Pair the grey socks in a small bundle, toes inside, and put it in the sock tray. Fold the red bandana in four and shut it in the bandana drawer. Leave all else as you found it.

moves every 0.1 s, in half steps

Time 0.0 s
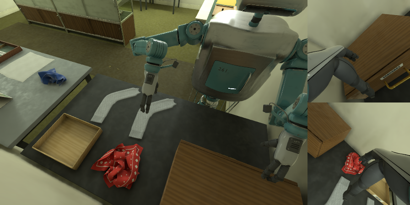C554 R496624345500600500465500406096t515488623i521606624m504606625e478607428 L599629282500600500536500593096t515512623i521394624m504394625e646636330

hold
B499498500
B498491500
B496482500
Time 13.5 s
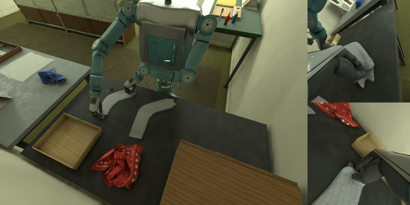C554 R411691368499600497475497403003t515536625i521554626m504554626e408632465 L456691417497600499594503534002t514465625i521448626m504448625e552655420

R499510506t500505500i500494499m500495500 L496508498t500493500m500505500
R499510508t500506500i500493498m500495500 L495510497t501498499m500505500
Rt500506499m500494499 Lt501491497i499505498m500502499
Rt501508498i499493498m500497498 Lt502485496i499508497m500503498
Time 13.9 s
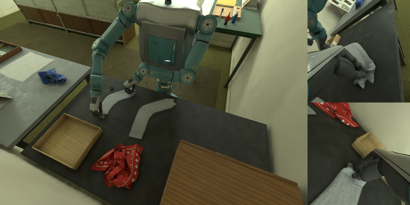C554 R411691369499600496475496403000t515538626i522552626m504551627e408632465 L455691417497600499594503533000t514466625i521452625m504451625e552655419

Rt501513495i498489496m500495497 Lt502479494i499510496m500504497
R498508504t501517494i498487495m500494497 L502506499
R498490504i499487495 L502488499
R500468503t502518494 L500468497e496488480
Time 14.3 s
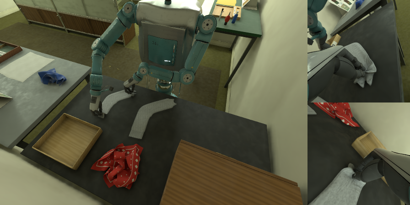C554 R411690369499600497475497403000t515537625i522550626m503550626e407632466 L456690417498600499594503533000t513463625i522452625m504451625e552655419

R500454500 L499454498t503481494e494478467
R500454500t502519494 L500456500e493480472
R500472500 L501472502
Rm501495498
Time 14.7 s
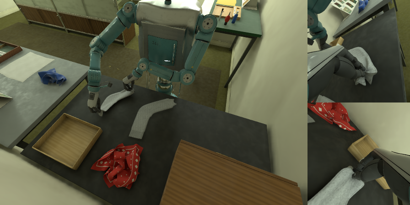C554 R411682369499600497475497403000t515538626i523550626m503549626e405629466 L456682417497600499594503533000t513463625i522452625m504450625e550651414

L500500500
hold
Ri497488495
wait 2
R503498497 L502498499
R518484493 L518484493
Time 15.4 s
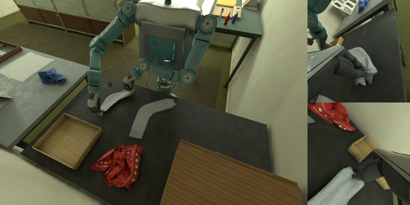C554 R411682369499600497475497403000t514538626i521550625m504549626e405629466 L456682417497600499594503533000t513463625i522452625m504450625e550651414

R537468485 L537468485
R558458476 L558460476
R574458471 L571458471
R584466468 L582466467
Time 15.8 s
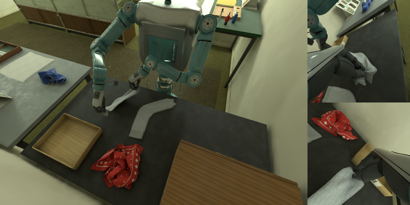C554 R424673364499600497475497403000t514538626i521550626m504549626e408629460 L469673412497600499594503533000t513463625i522452625m504450625e559651409

R589476467e538498449 L586476464
R592484464502500499500e544496446 L591486463
R592488464e551498446 L591488463502498499500
R595490465e558500448 L589490464
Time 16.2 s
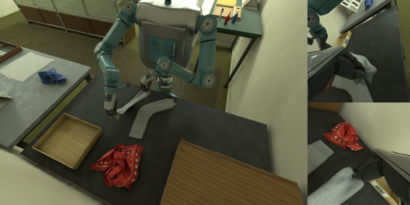C554 R444670356500600498475498403000t514538626i521550626m504549626e418628449 L488670403497600499594503534000t513463625i522452625m504450625e578650405

R593492466e562498450 L589492464500500497500
R584500468e562496455 L583500466
R575512472e558500463 L573512469
R562526475 L558526476
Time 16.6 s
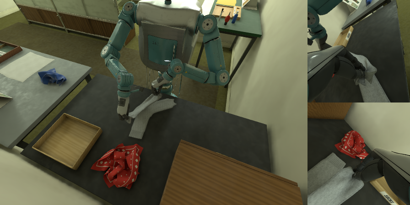C554 R462671349500600498475498403000t514538626i521550626m504549626e431628439 L505671396498600499594502534000t513463625i522452625m504450625e597645404

R551538480 L549540481
R541548485 L542548482
R537556485 L539556484
R537558485 L536558487
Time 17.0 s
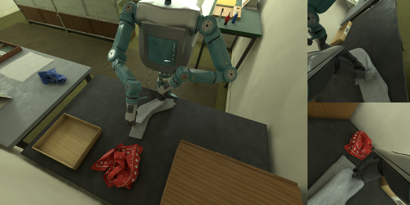C554 R470682346500600498475498403000t514538626i521550626m504549626e441630436 L514682393498600499594502534000t513463625i522452625m504450625e608642408

R536556487e544500488 L534556488
R528544490e531490485 L527544489
R515530493e520488489 L518532493
R507516497e511494494 L507516497
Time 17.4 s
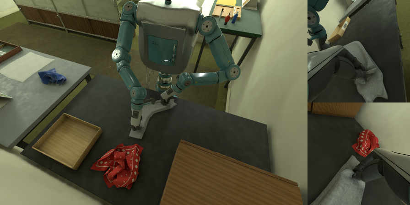C554 R475690344499600498475498403000t514538626i521550626m504549626e449629433 L519690391498600499594502534000t513463625i522452625m504450625e614641412

L503506500
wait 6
L502500499
R500500497503500500500t502514495i499492497m500499498 L503500500t503486496i498505498m501502499
R499500496t501499498i500507501m500512500 L504500502t502501498i500490501m500489500
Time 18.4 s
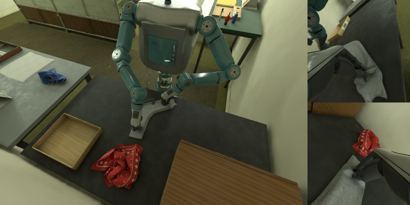C554 R476690343499600498475498403000t514538626i521550626m504549626e449629432 L520690391498600499594502534000t513463625i522452625m504450625e614641412

R499500493502500499500t501483499i500522500m500520500e502486490 L507500502500500503500t502517499i500478502m500477500
R498500494502500499500t501479499i500527500m500522500e502484490 L507500502t502522499i500473500
R498498494t501480500i500522498e505486491 L504500502500500503500t501520500i499478499m500486500
R499498493502500499500t500490500m500511500e507486492 L504498502t500509500i499489499m500491500
